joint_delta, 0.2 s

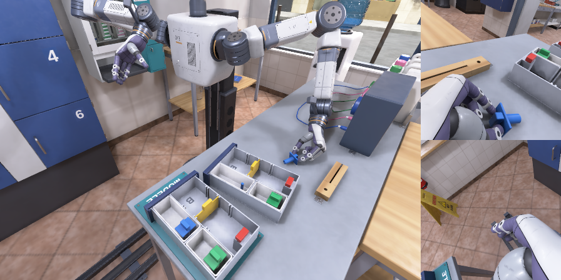R joints 113 23 -87 133 -114 90 3, 433 44 1171, 39 73 -56, 67 -65 -36, 96, tips 15 -12 123, 21 106 124, 4 106 125, -13 107 122, -28 104 102. L joints 66 141 -132 112 55 31 82, 141 579 903, 67 -36 -65, -48 -88 1, 8, tips 15 -31 124, 15 -64 126, 7 -43 74, -10 -40 66, -21 -39 59. Torso joints 704. Base. Camera 767 709 1424, -58 -52 -62, -67 75 -1

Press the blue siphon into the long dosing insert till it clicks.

L500500500500500499500498t500498500i500503500m500500500r500500500l500500500 B500500500
